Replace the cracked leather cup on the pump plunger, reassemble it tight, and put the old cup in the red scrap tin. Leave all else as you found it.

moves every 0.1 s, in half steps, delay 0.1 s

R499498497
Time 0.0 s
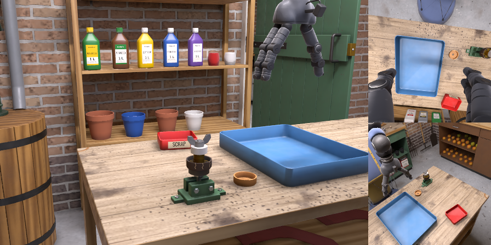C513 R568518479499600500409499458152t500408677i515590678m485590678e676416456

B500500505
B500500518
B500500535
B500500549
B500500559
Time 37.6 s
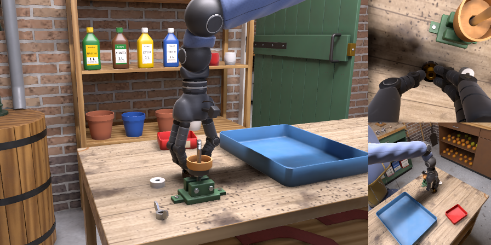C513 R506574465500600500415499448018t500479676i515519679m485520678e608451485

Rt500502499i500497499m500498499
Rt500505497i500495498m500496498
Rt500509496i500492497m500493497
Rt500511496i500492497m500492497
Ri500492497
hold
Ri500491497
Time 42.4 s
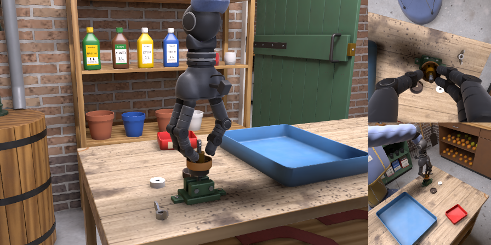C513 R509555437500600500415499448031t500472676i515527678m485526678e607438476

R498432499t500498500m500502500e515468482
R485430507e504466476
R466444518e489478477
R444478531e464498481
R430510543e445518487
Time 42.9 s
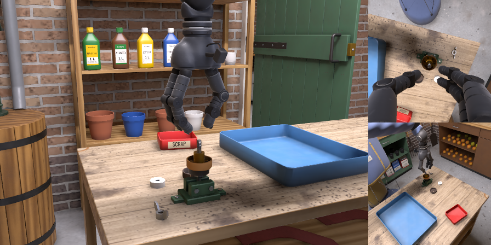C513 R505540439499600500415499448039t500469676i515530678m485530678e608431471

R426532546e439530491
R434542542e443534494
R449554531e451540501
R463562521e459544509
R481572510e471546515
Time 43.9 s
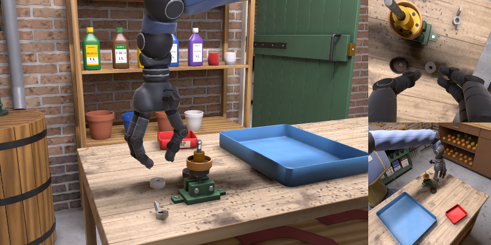C513 R484567453500600499415500448039t500468676i515530678m485530678e588448472

hold
hold
hold
R501508498
R501522496
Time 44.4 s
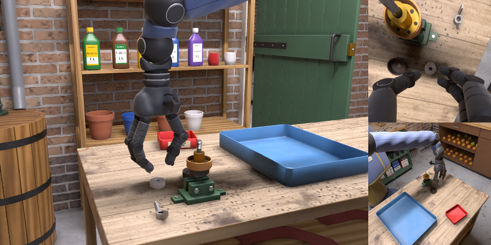C513 R485568452500600500415499448039t500468676i515530678m485530678e588449472

R501536496
R501542498t500504500i500496500m500496500e489524507
R501536498t500507500i500494500m500494500
R501522496t500503500i500498500m500498500
Rt500502500i500498500m500498500
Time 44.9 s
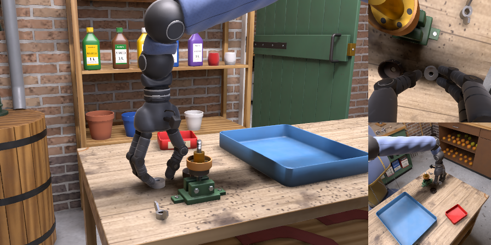C513 R485577453500600500415500448032t500472676i515527678m485527678e586454474

R501500498t500504500i500495500m500496500
hold
Rt500499500i500499500m500501500
R499496497t500503499i500498499m500498499
R499484497t500507497i500496498m500495498
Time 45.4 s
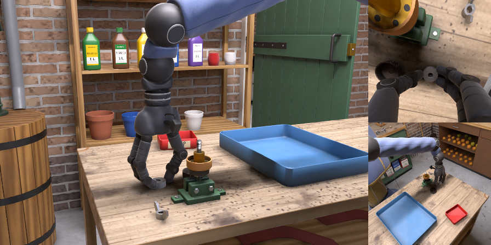C513 R485579452500600500415500448028t500474677i515524678m485525678e586454474

R499468497t500510497i500493498m500493498
R501442498
R501422498m500493498e512462485
R501406498i500493498e514450478
R503398497e515450476
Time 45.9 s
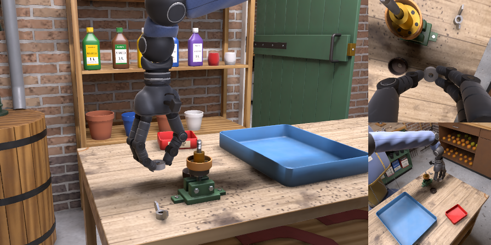C513 R485565453499600500415499448026t500476676i515524678m485524678e589448473

R514400490e524450479
R529410478e533454486
R551434463e545464499
R573464452e551476512
R579486445e551488518
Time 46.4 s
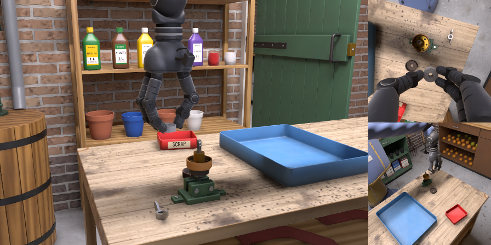C513 R492543448499600500415499448026t500476676i515524678m485524678e599434469

R574500448e544498520
R554506462e530504517
R533504473e515504512
R514502486
R505500493
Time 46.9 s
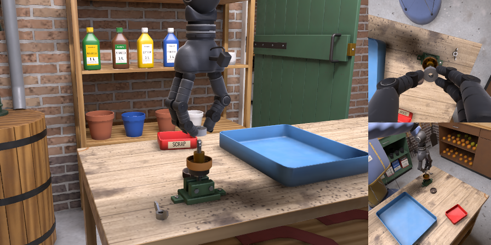C513 R509543437499600500415499448026t500476676i515524678m485524678e610432473

hold
hold
R499504496
R499512496
R499516496
R501518498
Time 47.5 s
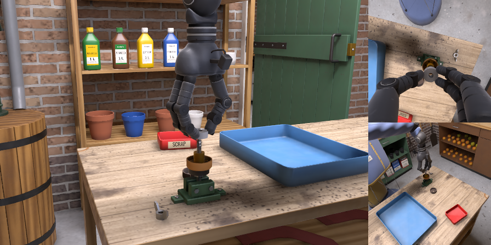C513 R509544437500600500415499448026t500476676i515524678m485524678e609433473

R501524498
R501526496
R501522496
R499514497t500506498i500495498m500495499
R499506497t500502500i500498500m500498500
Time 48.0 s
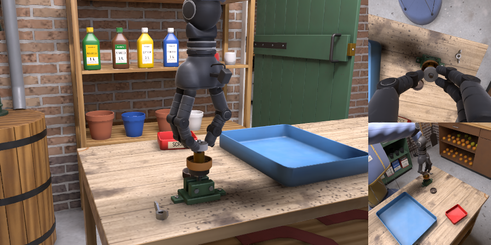C513 R509551437500600500415499448026t500476676i515524678m485524678e608437475

R501502496t500499500i500501500m500501500
Rt500498500i500502500m500502500
Rt500497500i500503500m500503500
Rt500497500i500504500m500504500
Rt500497500m500502500
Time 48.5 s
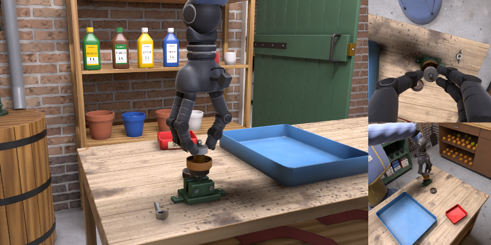C513 R509552436499600500415499448030t500473676i515526678m485526678e607437476

R499496497m500502500e501496498
R499482497t500498500
R499464497t500504500i500496500m500496500
R499440496i500495500m500495500
R493426489t500505500i500495500m500495500e507466475
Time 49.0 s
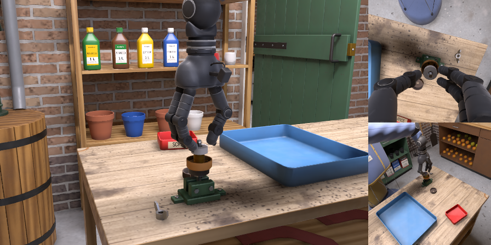C513 R509549437499600500415499448035t500471676i515528678m485528678e608435474

R467454461t500501500i500499500m500499500e472478467
R444494431t500505499i500496499m500497499e432500463
R433524421t500501500i500499500m500499500e415514463
R436534422t500504499i500496499m500496499e416522468
R451548436t500499500i500501500m500501500e427532478
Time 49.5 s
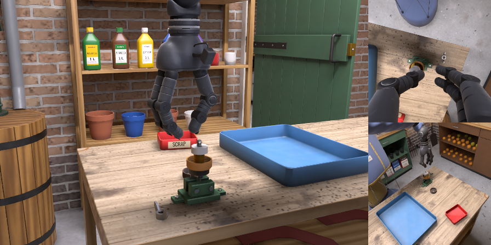C513 R498542424500600500415500448023t500477676i515523678m485523678e598431465

R464562451t500499501i500500501m500500501e439540491
R478576471i500501501m500501501e452548504
R488580485e464550513
R496570492e476544515
R500552494
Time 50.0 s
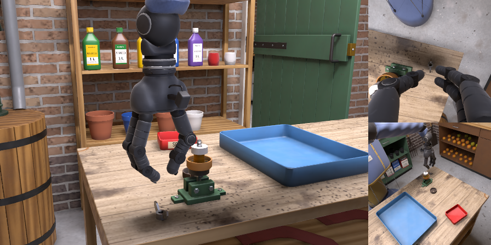C513 R489558414500600500415500448024t500476677i515523678m485523678e582441462

R501528496
hold
hold
R501498498
hold
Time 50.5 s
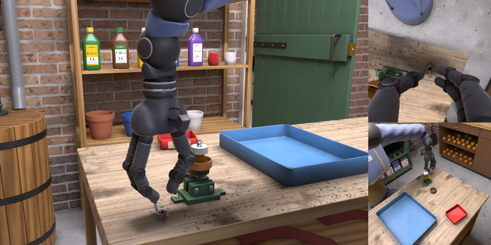C513 R489567413500600500415499448024t500476677i515523678m485523678e579445464

hold
R500510500
R502522501500502500500
R502536501
R503544499
R501538498e487524506
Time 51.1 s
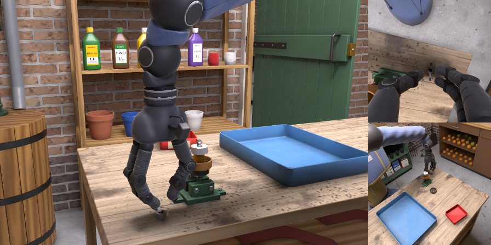C513 R489573414500600499414499449024t500476677i515523678m485523678e578449465

R499524496e490514503
R499508496
hold
Rt500505500i500495500m500495500
Rt500506500i500494500
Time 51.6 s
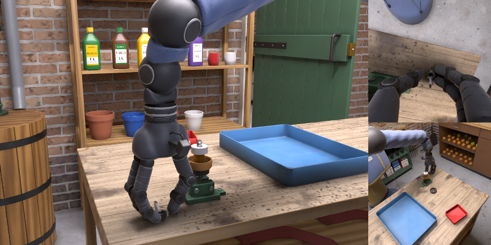C513 R489579414500600500414500449024t500476677i515523678m485523678e576452466

Rt500506500i500494500m500494500
Rt500506500i500494500m500494500
Rt500506500i500494500m500494500
Rt500501500i500497500m500494500
Rt500504498i500497498m500498498
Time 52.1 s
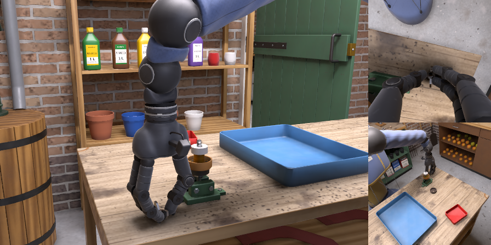C513 R489579414500600500414500449011t500483677i515516679m485516679e576452466

Rt500507496i500495497m500496497
Rt500510496i500494497m500495497
hold
Rt500508497m500494498
hold
hold
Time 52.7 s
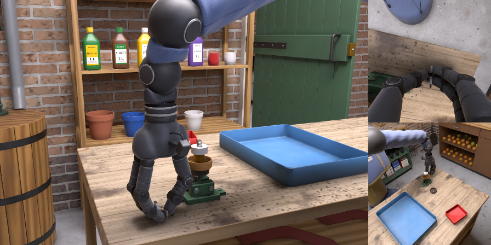C513 R489579414500600500414499449008t500484676i515515678m485515678e576452466

R501484498
R501466498
R499442497
R499420497e522458487
R501404498e526448482
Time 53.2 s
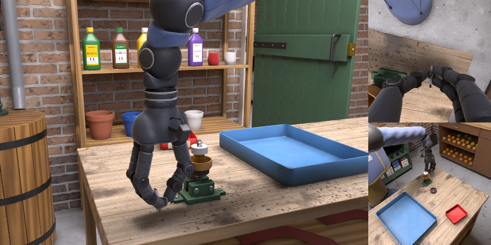C513 R489570414499600499414499449008t500484676i515515678m485515678e579448465

R504398501e530446481
R512400513e538450488
R524410528e549456500
R544438550e563470520
R557466565e571486534
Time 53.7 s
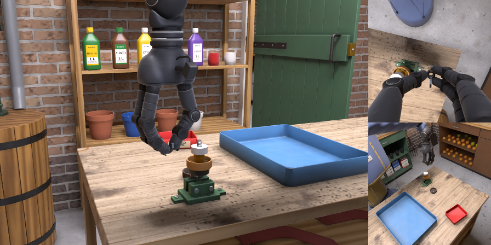C513 R493544419499600500414499449008t500484676i515515678m485515678e590433462

R564490572e570500542
R559502568501498498500e562506539
R542504549e545506529
R526502528e526504516
R511498510
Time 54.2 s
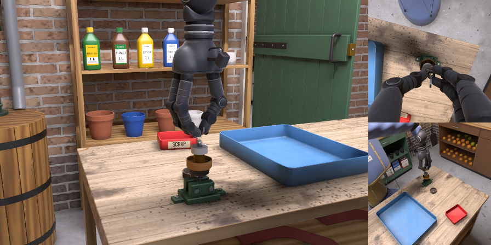C513 R508543436499600499415499448008t500484676i515515678m485515678e608432472

R503498499
hold
hold
R501506498
R501516498
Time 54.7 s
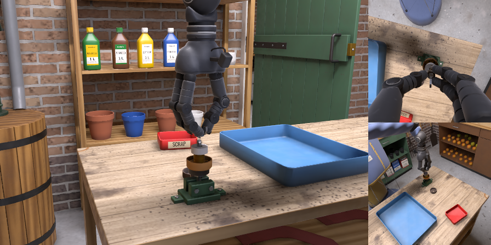C513 R509543437500600499415500448008t500484676i515515678m485515678e610432473

R499518496
R499514496t500506498i500495499m500495499
R501508498t500502499i500498499m500498499
R501502498t500499500i500501500m500501500
R501500498t500498500i500502500m500502500
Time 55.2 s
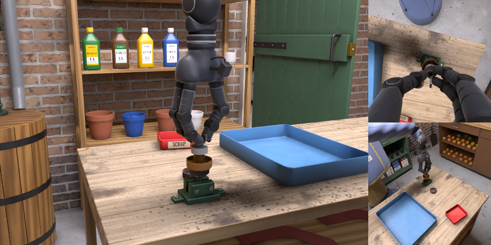C513 R509547437500600499415500448009t500484677i515515678m485516678e609434474

Rt500497500i500503500m500503500
Rt500496500i500504500m500504500
Rt500488500i500513500m500512500
Rt500488500i500513500m500512500
Rt500491500i500509500
hold
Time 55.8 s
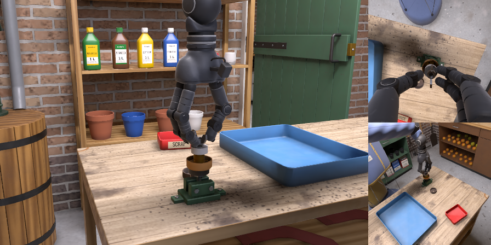C513 R509548437500600500415500448032t500472677i515527678m485527678e609435474

hold
R498496493t500499500
R497492490
R496492486
R498492482
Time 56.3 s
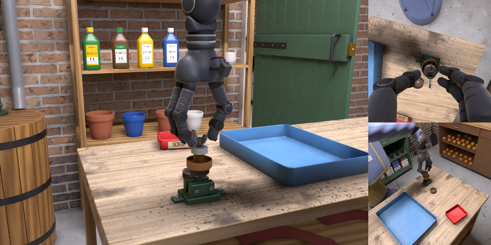C513 R509547436500600499415500448040t500468677i515531679m485531678e608434474

R499494480
R499496480
R498498487
hold
hold
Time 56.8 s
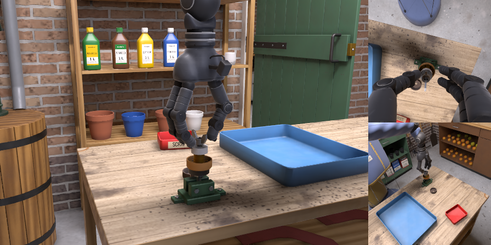C513 R508546432500600500415500448040t500468677i515531679m485531678e607434473

R489498477e486498491
R477498458e468498482
R455496465e453502477
R440498489e450508478
R447500524t500504499e468510489
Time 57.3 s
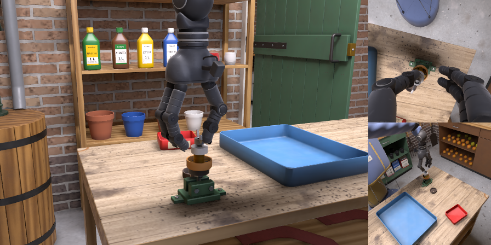C513 R503546427500600500415500448043t500465677i515531679m485531678e600433469

R469500552e494510504
R506498560t500503499e524508521
R538498548e546504531
R558498516e551500529
R562498482t500497501e543498522
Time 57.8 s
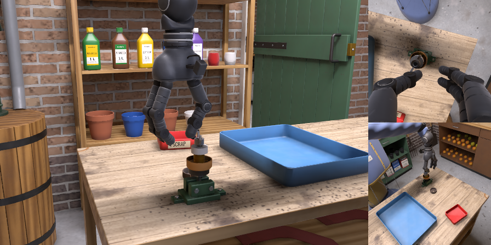C513 R499547438500600499415500448037t500471675i515531679m485531678e601434470

R537498450e513498505
R505498434t500496501e483498490
R467498444
R444498467
R440500506t500503500
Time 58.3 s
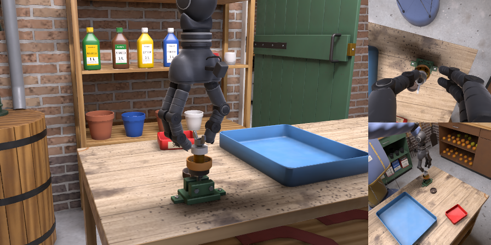C513 R504547427500600500415500448043t500465677i515531679m485531678e602433469

R454500539
R487498559t500503500e510506512
R522498559t500502500e537500522
R552498533e551500529
R566498500t500498500e551500529
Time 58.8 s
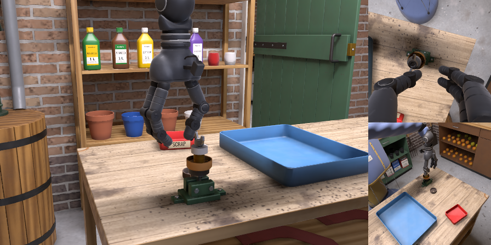C513 R497547437500600499415500448038t500471677i515531679m485531678e599434469

R549498462t500497500e529498515
R524498439t500497500e497498497
R484498437t500498500e466500482
R453498453e447504475
R441500487e450508478
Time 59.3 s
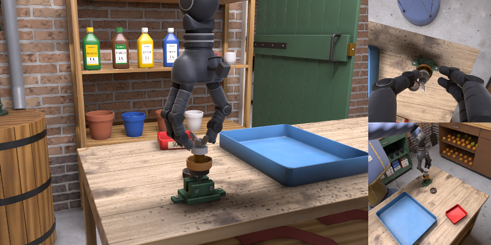C513 R506547428499600500415499448042t500466677i515531679m485531678e603433470

R443500524e466510488
R471498551t500503500
R503498563t500503500
R538498548t500501500
R561500520
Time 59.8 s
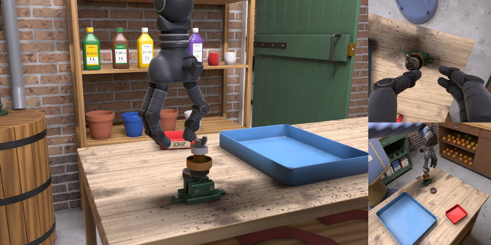C513 R496547435500600499415500448038t500470676i515531679m485531678e598434468

R560498481t500497500e542496519
R542498449e518494504
R504498436t500497501e481498489
R468498442t500498500e455502478
R445500470e447506475
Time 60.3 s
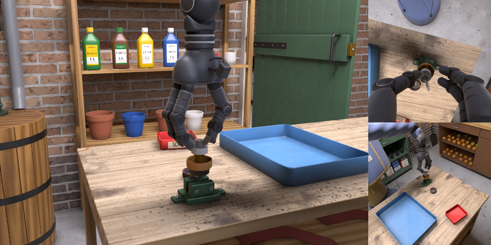C513 R508547432499600500415499448040t500468676i515531679m485531678e605433471

R439500504e455510482
R457498538t500504499e480510497
R484498562t500504500e508510513
R522498559e535508527
R552500538e552502531
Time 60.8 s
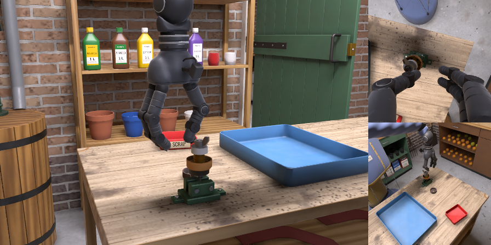C513 R496547433500600499414500448039t500469676i515531679m485531678e597434468

R562498499e550498526
R553498464t500497501e531498515
R524498445t500496501
R495498443
R474498455
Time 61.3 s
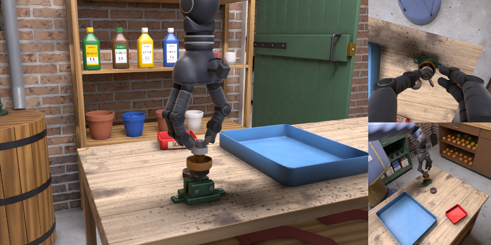C513 R507548432499600500415499448040t500468677i515531679m485531678e606433472

R465498473
R467498490t500503499
R473498499t500506499
R482498502t500508498
Rt500510498e498500499
